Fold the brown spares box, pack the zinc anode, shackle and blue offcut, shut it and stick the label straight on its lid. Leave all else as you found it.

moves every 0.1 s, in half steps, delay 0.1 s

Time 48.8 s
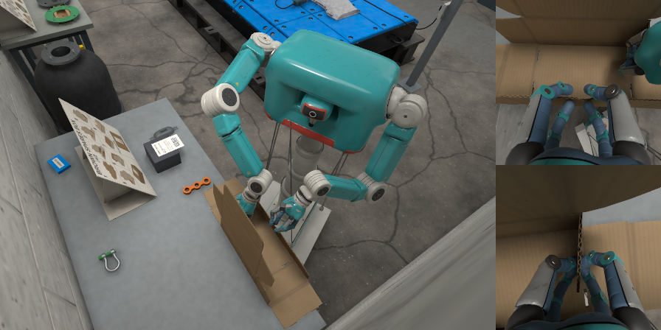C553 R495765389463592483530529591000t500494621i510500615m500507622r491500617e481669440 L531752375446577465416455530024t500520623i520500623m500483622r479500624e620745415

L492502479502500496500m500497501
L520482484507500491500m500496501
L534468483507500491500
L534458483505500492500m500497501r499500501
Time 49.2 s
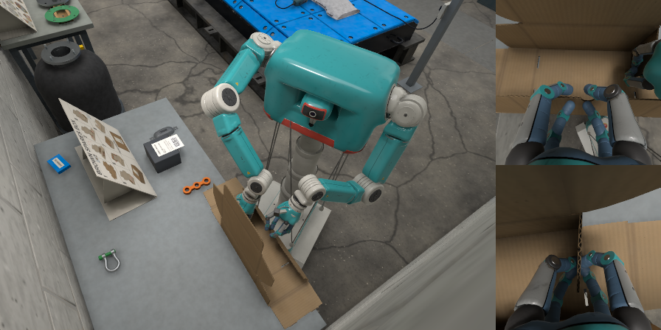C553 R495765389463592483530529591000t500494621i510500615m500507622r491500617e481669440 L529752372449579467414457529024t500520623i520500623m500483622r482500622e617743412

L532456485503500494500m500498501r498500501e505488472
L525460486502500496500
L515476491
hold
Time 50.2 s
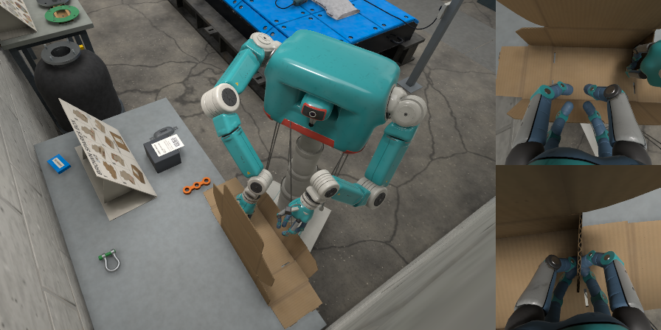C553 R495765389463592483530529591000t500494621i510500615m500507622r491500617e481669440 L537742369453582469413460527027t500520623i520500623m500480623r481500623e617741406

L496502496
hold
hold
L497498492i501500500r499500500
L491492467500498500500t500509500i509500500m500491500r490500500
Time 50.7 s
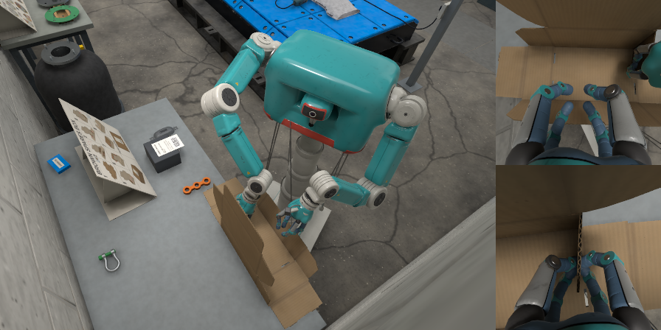C553 R495765389463592483530529591000t500494621i510500615m500507622r491500617e481669440 L537742369453582469413460527027t500520623i520500623m500480623r481500623e617741406

L486486438498496504500t500516500i517500500m500484500r483500500
L482482416495496506500i515500500
L479478404495494506500e484466454
L478474397495494508500e483460452
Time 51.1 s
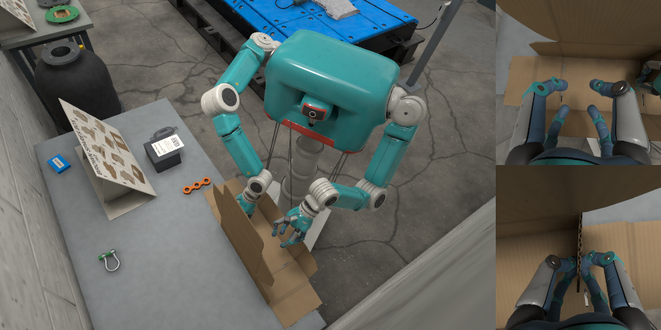C553 R495765389463592483530529591000t500494621i510500615m500507622r491500617e481669440 L535739357451581466413459526052t500533624i532500623m500468623r468500623e614737401

L478476399495494508500e480458458
L474480413495494506500e477460464
L469486427498496504500
L453494443
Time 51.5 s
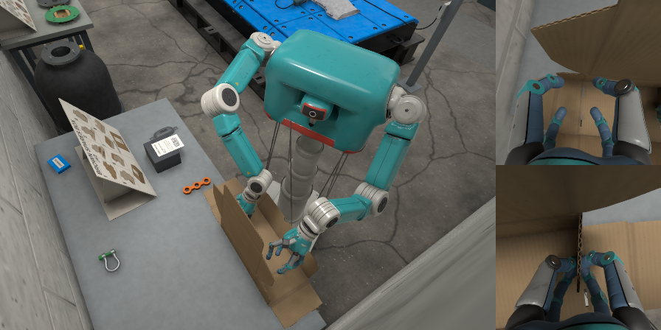C553 R495765389463592483530529591000t500494621i510500615m500507622r491500617e481669440 L530734336449577461414455524059t500536623i536500623m500464623r464500623e610728391

L438500452
L440508460
L457516470t500502500
L498522480502500496500t500503500
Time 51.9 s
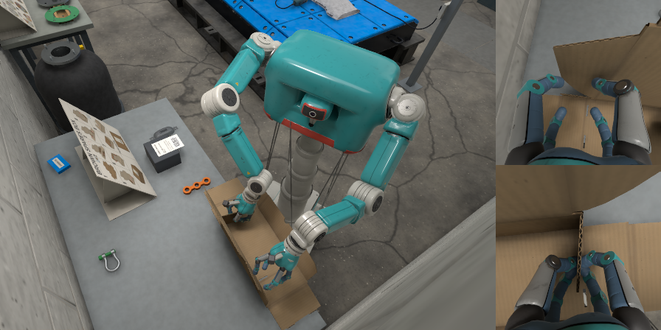C553 R496765389464592483530529591000t500494621i510500615m500507622r491500618e481669440 L518734326449577461414455523057t500534623i536500623m500464623r464500623e600718387

L538522486507500489500
L557526488512498485500
L558526486512498485500t500502501
L541534476507500491500
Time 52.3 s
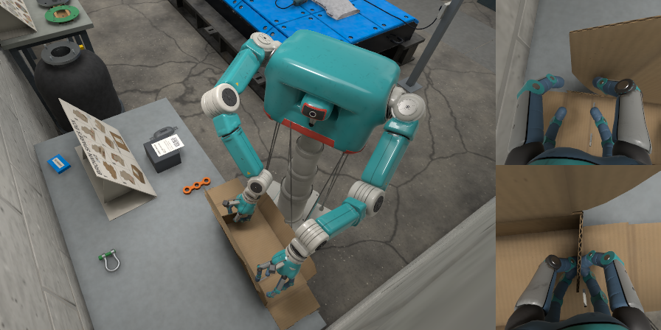C553 R496765389464592483531529591000t500494621i510500615m500507622r491500618e481669440 L524738323454581465411459521059t500536623i536500623m500464623r464500623e601717386

L520540462t500500501
L507546452502500498500t500499500
L501550448
L498548462
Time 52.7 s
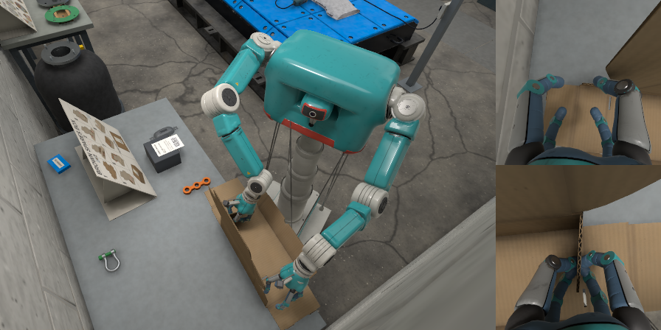C553 R496765389464592483530529591000t500494621i510500615m500507622r491500618e481669440 L530747316457585468410462520060t500537624i536500623m500464623r464500623e603715383

L492542483
L484544500
L483544512
L494532518
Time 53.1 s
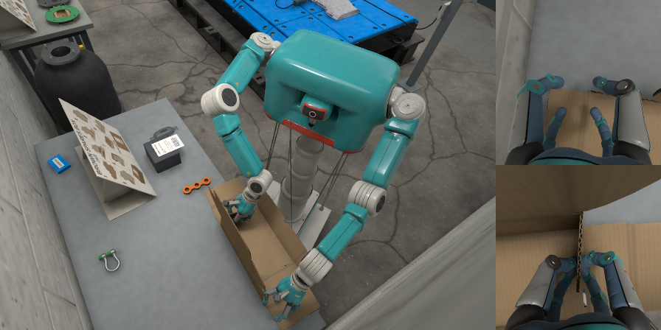C553 R496765389464592483530529591000t500494621i510500615m500507622r491500618e481669440 L529757311458585468410462520060t500537623i536500623m500464623r464500623e599711383

L510516517
L526506525e543548514
L538504538e558560522
L537504550
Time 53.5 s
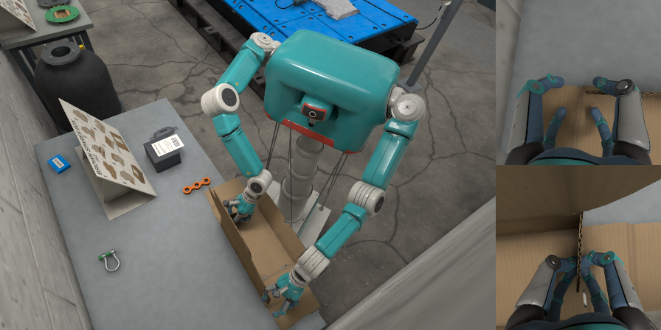C553 R496765389464592483530529591000t500494621i510500615m500507622r491500618e481669440 L530762316458585467410462520060t500537623i536500623m500464623r464500623e603718386

L527502557
L515502556t500499499
L503500551
L496500542
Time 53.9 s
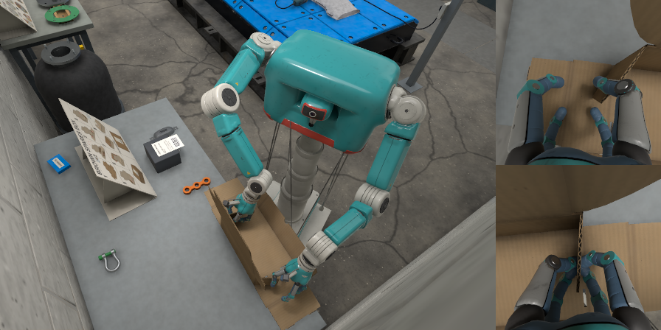C553 R496765389464592483530529591000t500494621i510500615m500507622r491500618e481669440 L537762328458585467410462520060t500537623i536500623m500464623r464500623e612730393

L491502533
L490502521
L493502509t500502501
L503494492t500504501
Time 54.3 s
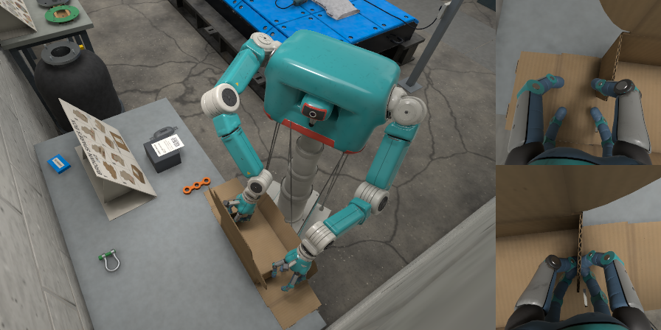C553 R495765389463592483530529591000t500494621i510500615m500507622r491500617e481669440 L537762334458584467409462519056t500533622i536500623m500464623r464500623e614734397

L514482477t500505501
L525462470
L531448475t500501500e520486476
L534434481t500499500e525484474
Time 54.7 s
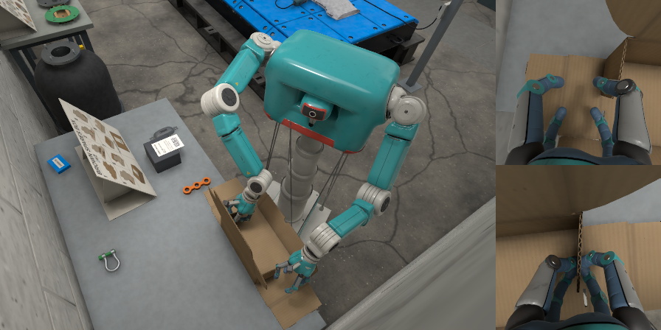C553 R495765389464592483530529591000t500494621i510500615m500507622r491500617e481669440 L540757331458585468410462520060t500537623i536500623m500464623r464500623e615732394

L540428484t500499500
L545444494
L549468509
L564494526
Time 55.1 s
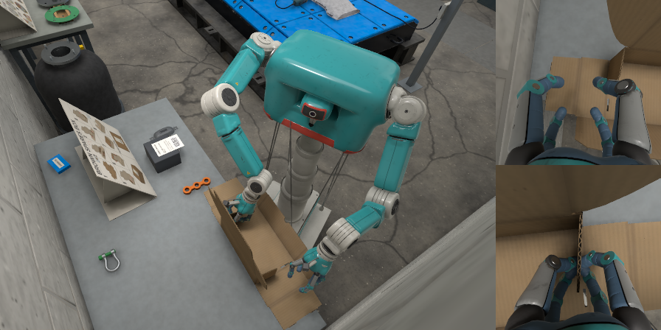C553 R495765389464592483530529591000t500494621i510500615m500507622r491500617e481669440 L549743329457584467410462520059t500536623i536500623m500464623r464500623e621730390

L575510539
L572518543
L559524536
L530538517
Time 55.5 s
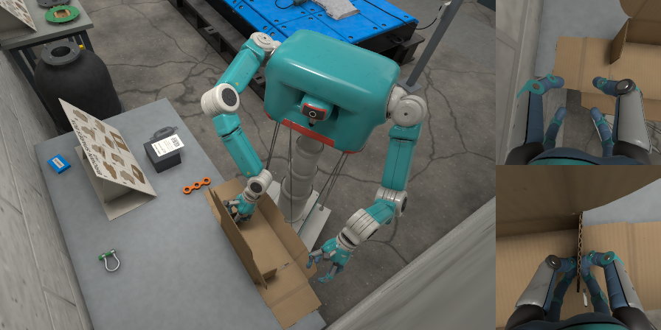C553 R495765389464592483530529591000t500494621i510500615m500507622r491500617e481669440 L565744337458584467410462520059t500536623i536500623m500464623r464500623e633736396

L502552498e516512520
L483560488e501508512
L477558484e491506509
L479542486
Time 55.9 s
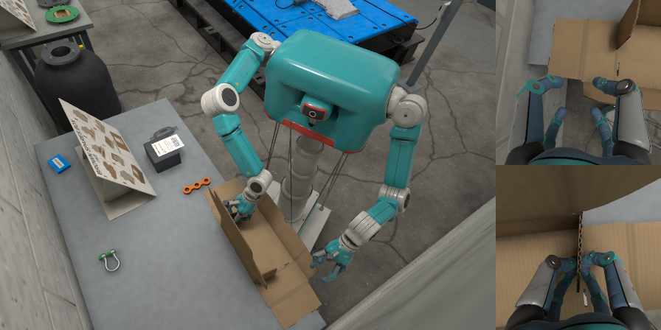C553 R495765389464592483530529591000t500494621i510500615m500507622r491500617e481669440 L567755339458585468410462520059t500536623i536500623m500464623r464500623e637740401

L479520486
L470496477
L461480470
L451474471
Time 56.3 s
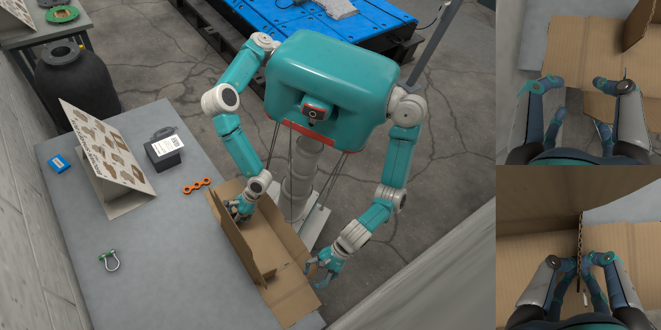C553 R495765389464592483530529591000t500494621i510500615m500507622r491500617e481669440 L562760335458585468410462520059t500536623i536500623m500464623r464500623e633739400

L444474480
L444476495r502500500
L449478509
L451482527
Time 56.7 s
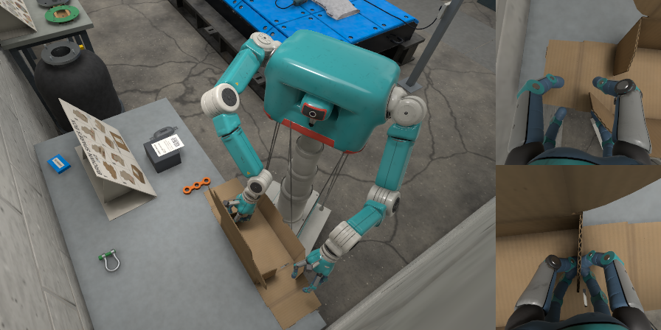C553 R495765389464592483530529591000t500494621i510500615m500507622r491500617e481669440 L551754332458585468410462520059t500536623i536500623m500464623r462500623e624734395

L454486542r502500500
L461496550e484510519
L469506551r500500501e492514521
L481508530
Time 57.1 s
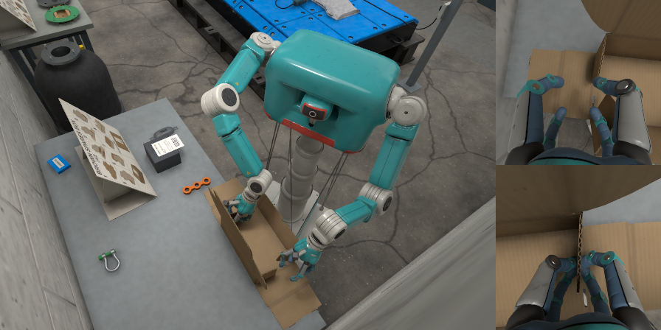C553 R495765389464592483530529591000t500494621i510500615m500507622r491500617e481669440 L541751342458585468410462520059t500536623i536500623m500464623r466500623e617736398

L491504509r498500500
L496502500
Lr498500500
hold
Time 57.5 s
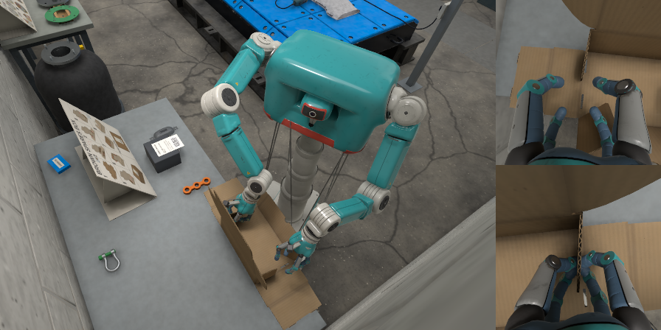C553 R495765389464592483530529591000t500494621i510500615m500507622r491500617e481669440 L539752345458585468410462520059t500536623i536500623m500464623r465500623e617736399

hold
L505492492
L514484483
L519480470
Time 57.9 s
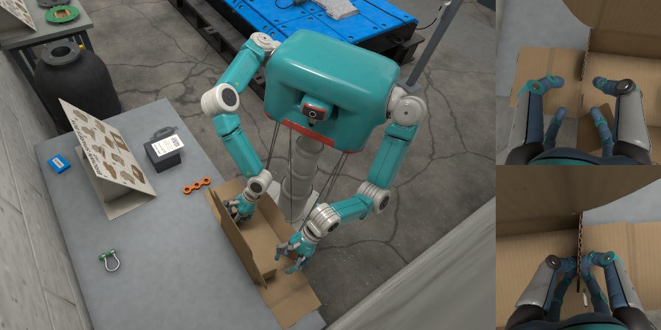C553 R495765389464592483530529591000t500494621i510500615m500507622r491500617e481669440 L540752344458585468410462520059t500536623i536500623m500464623r464500624e617736399

L522484458t500503500i504500500m500496500r495500499
L522496462498500502500
L523512472498500504500t500503500i503500500m500497500r497500500
L533532475495500506500r499500500
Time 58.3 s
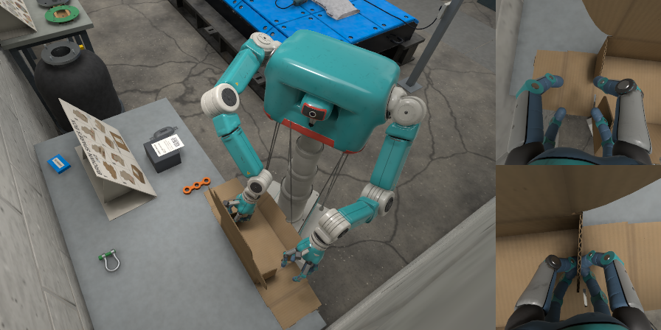C553 R495765389464592483530529591000t500494621i510500615m500507622r491500617e481669440 L545749337457584467410461520064t500539623i539500623m500461623r460500623e620735396

L543544472493500507500
L543544474493500509500
L534536477493500507500
L519520486
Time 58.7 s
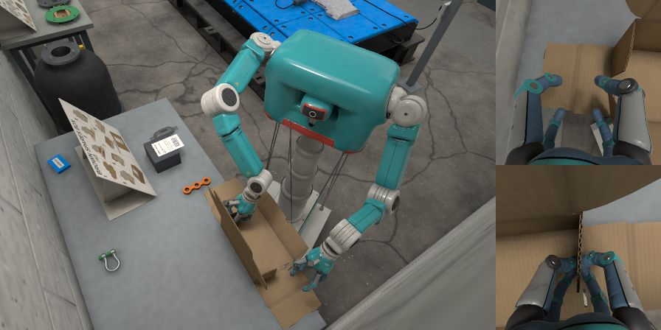C553 R496765389464592483530529591000t500494621i510500615m500507622r491500617e481669440 L553757332452580464412458522066t500540623i539500623m500461623r460500623e627738399

L507508495500500502500
hold
hold
L520514506493500507500t500503500i503500500m500497500r498500500
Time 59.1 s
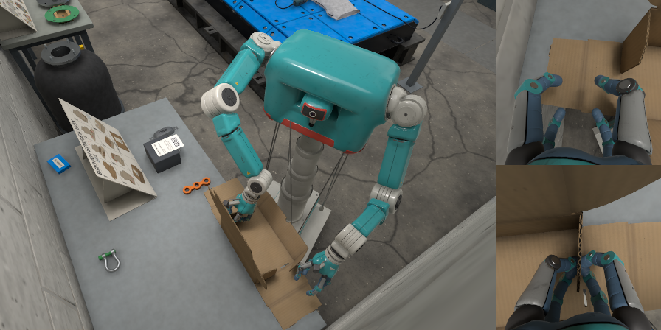C553 R495765389464592483530529591000t500494621i510500615m500507622r491500617e481669440 L556759330451578462413456523066t500540623i539500623m500461623r460500623e630739401

L543532514488502517500e561530550
L562544520484504525500r498500500e582532568
L566546521481504526500t500504500i504500500m500496500r496500500
L549544515484502523500t500506500i506500500m500494500r494500500
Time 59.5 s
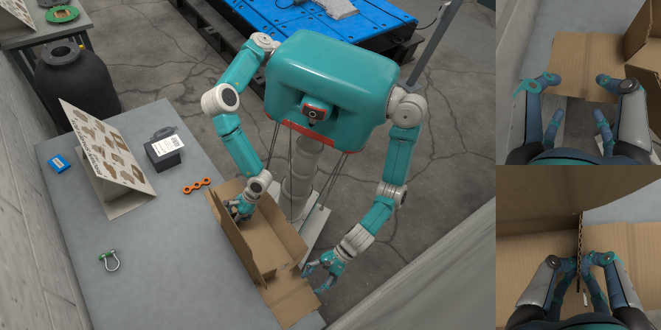C553 R496765389464592483530529591000t500494621i510500615m500507622r491500617e481669440 L564765333442569457419449528070t500542623i542500623m500458623r459500623e641744410

L529542507486502519500t500505500
L512558501488502517500
L502572498488500517500
L498570496488500517500
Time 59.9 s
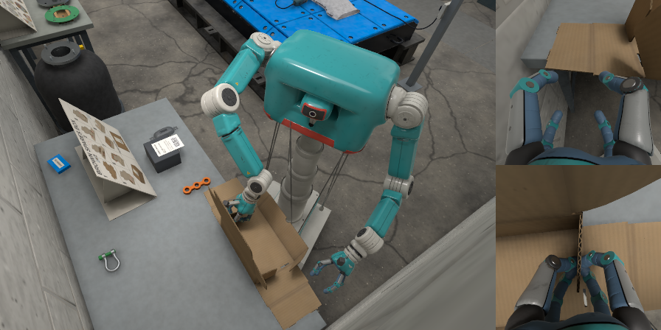C553 R495765389464592483530529591000t500494621i510500615m500507622r491500617e481669440 L572775336431554451428440536081t500547623i547500623m500453623r453500623e650747421

L496562496491500513500t500503500i503500500m500497500r497500500
L483536484493498507500
L466512477497500506500r497500500
L456504476498500504500
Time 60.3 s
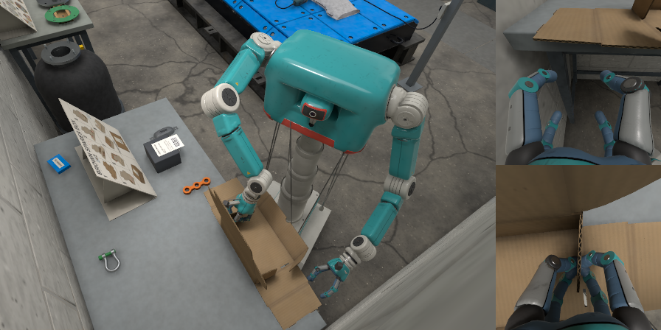C553 R495765389464592483530529591000t500494621i510500615m500507622r491500617e481669440 L569788334426542447434436540086t500550623i549500623m500451623r451500623e649746417

L460500476498500502500t500503500i503500500m500497500r496500500e473494469
L475480486502500500500i503500500m500497500r497500500
L495462491504500496500t500503500i504500500m500496500r497500500
L505460494503500494500t500506500i507500500m500493500r494500500
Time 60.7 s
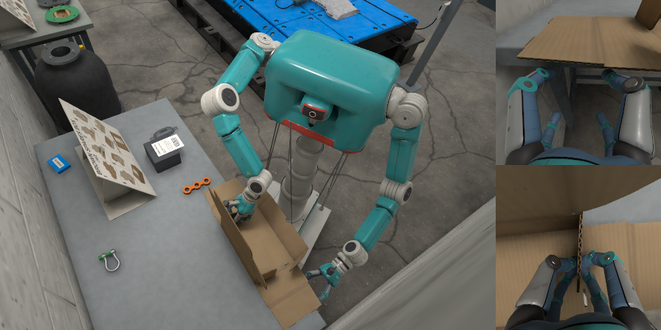C553 R495765389464592483530529591000t500494621i510500615m500507622r491500617e481669440 L563785330426541447435435540091t500552623i552500623m500448623r448500623e645746414

L505464494502500496500t500507500
L503472494t500507500
L501474494502500498500
L499470494509498495500t500510499i506500500m500494500r494500500
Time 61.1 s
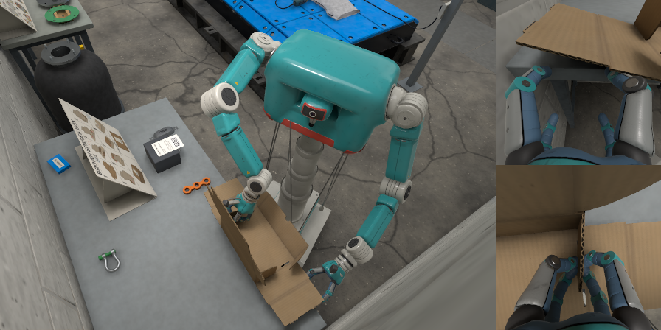C553 R495765389464592483531529591000t500495620i510500615m500507622r491500617e480669440 L564779330427544448434437540102t500557623i557500623m500443623r443500623e646746415

L495468493515496491500t500510498r494500500
L493464493517496490500t500510498
L492464495519496486500t500507498
L492462499521494486500t500512497i506500500m500494500r494500500
